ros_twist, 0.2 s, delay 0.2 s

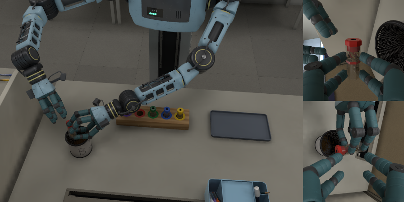R 605 -289 202, 42 52 -75, 70 34 63, 36, tips 19 -26 131, 19 26 131, -19 26 131, -19 -26 131. L 624 -235 156, 58 -78 -23, -2 26 -96, 17, tips 18 16 129, 19 -17 131, -19 -17 130, -19 16 130. Base. Camera 1200 158 1052, -64 -13 -75, -20 98 0

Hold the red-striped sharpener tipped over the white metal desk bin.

right_twist: {linear: {x: 0.002, y: 0.002, z: -0.003}, angular: {x: 0.00, y: 0.00, z: 0.00}}
right_gripper: {position: 0.036}
right_thumb: {thumb_x: 0.000, thumb_y: 0.000, thumb_z: 0.000}
right_index: {index_x: 0.000, index_y: 0.000, index_z: 0.000}
right_middle: {middle_x: 0.000, middle_y: 0.000, middle_z: 0.000}
right_ring: {ring_x: 0.000, ring_y: 0.000, ring_z: 0.000}
left_twist: {linear: {x: -0.001, y: 0.001, z: -0.002}, angular: {x: -1.02, y: 1.35, z: 0.36}}
left_gripper: {position: 0.002}
left_thumb: {thumb_x: 0.000, thumb_y: 0.000, thumb_z: 0.000}
left_index: {index_x: 0.000, index_y: 0.000, index_z: 0.000}
left_middle: {middle_x: 0.000, middle_y: 0.000, middle_z: 0.000}
left_ring: {ring_x: 0.000, ring_y: 0.000, ring_z: 0.000}
cmd_vel: {linear: {x: 0.000, y: 0.000}, angular: {z: 0.00}}
